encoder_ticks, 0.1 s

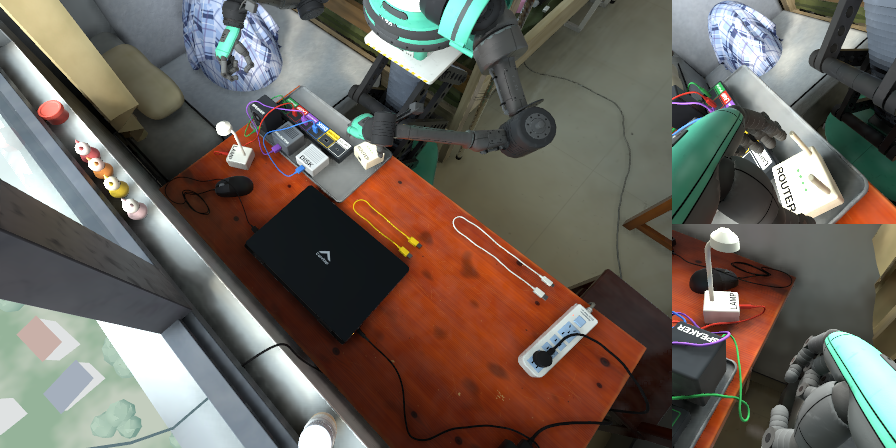R joints 7 37 18 125 57 -84 20, 462 -292 110, 0 37 -93, 100 0 0, 14, tips 18 26 106, 17 68 108, 6 43 75, -10 40 66, -22 39 60. L joints 54 61 -49 118 -73 84 126, 353 157 90, -16 4 -99, 26 96 0, 82, tips 15 1 124, 21 -96 126, 4 -96 125, -12 -96 122, -28 -97 106. Torso joints 207. Base. Camera 833 538 878, -26 -31 -91, -71 70 -3
2130,2474,2253,3465,2696,1095,2279,14,18,26,106,17,68,108,6,43,75,-10,40,66,-22,39,60,2665,2747,1489,3387,1221,3009,3484,82,15,1,124,21,-96,126,4,-96,125,-12,-96,122,-28,-97,106,207,0,0,2048

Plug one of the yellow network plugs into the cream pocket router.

2131,2475,2252,3464,2696,1095,2279,15,18,26,106,17,67,108,6,43,75,-10,40,65,-21,39,60,2627,2756,1472,3394,1193,2971,3466,73,15,-1,124,21,-95,126,4,-95,125,-12,-95,122,-28,-96,107,207,0,0,2048
